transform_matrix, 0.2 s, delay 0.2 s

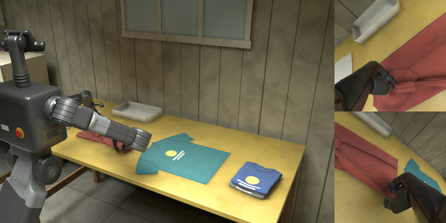R 422 -129 23, 0 0 -100, 98 -20 0, 24, tips 15 26 124, 21 63 126, 4 67 125, -13 67 122, -28 69 109. L 515 147 39, -34 -3 -94, -94 -9 34, 0, tips 14 -40 125, 22 -50 126, 3 -50 126, -13 -47 122, -28 -49 110. Base. Camera -756 -1165 905, 78 48 -39, 52 -85 -2
right matrix: 0.203 0.979 0.000 0.422 0.979 -0.203 -0.001 -0.129 -0.001 0.000 -1.000 0.023; gripper: 0.024; thumb: 0.015 0.026 0.124; index: 0.021 0.063 0.126; middle: 0.004 0.067 0.125; ring: -0.013 0.067 0.122; little: -0.028 0.069 0.109
left matrix: 0.096 -0.935 -0.341 0.515 -0.995 -0.092 -0.029 0.147 -0.004 0.342 -0.940 0.039; gripper: 0.000; thumb: 0.014 -0.040 0.125; index: 0.022 -0.050 0.126; middle: 0.003 -0.050 0.126; ring: -0.013 -0.047 0.122; little: -0.028 -0.049 0.110
base: 0.000 0.000 0.000

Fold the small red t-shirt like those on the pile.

right matrix: 0.203 0.979 0.000 0.422 0.979 -0.203 -0.001 -0.130 -0.001 0.000 -1.000 0.023; gripper: 0.010; thumb: 0.015 0.033 0.124; index: 0.021 0.055 0.126; middle: 0.004 0.059 0.125; ring: -0.013 0.059 0.122; little: -0.028 0.060 0.109
left matrix: 0.096 -0.935 -0.341 0.515 -0.995 -0.092 -0.028 0.147 -0.005 0.342 -0.940 0.039; thumb: 0.022 -0.084 0.098; index: 0.018 -0.026 0.112; middle: 0.005 -0.035 0.118; little: -0.028 -0.050 0.110
